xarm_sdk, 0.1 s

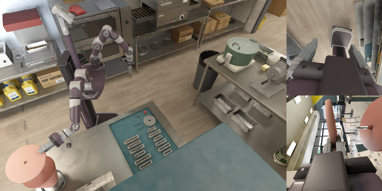R -58 -814 431, -69 -72 -4, -10 15 -98, 16. L 397 186 229, 0 0 -100, 0 -100 0, 94. Base. Camera 546 -1235 1398, -1 67 -75, 100 1 0
right.set_servo_cartesian([-58.2, -814.3, 430.8, -92.1, -10.0, 136.6])
right.set_gripper_position(143)
left.set_servo_cartesian([396.8, 186.0, 228.9, -179.9, 0.1, 0.0])
left.set_gripper_position(850)
base.move(0.0, 0.0, 0.0)

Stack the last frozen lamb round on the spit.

right.set_servo_cartesian([-68.8, -809.5, 397.3, -90.4, -1.7, 137.5])
right.set_gripper_position(0)
left.set_servo_cartesian([396.9, 186.2, 229.1, -180.0, 0.1, 0.0])
base.move(-0.1, 0.0, 0.0)
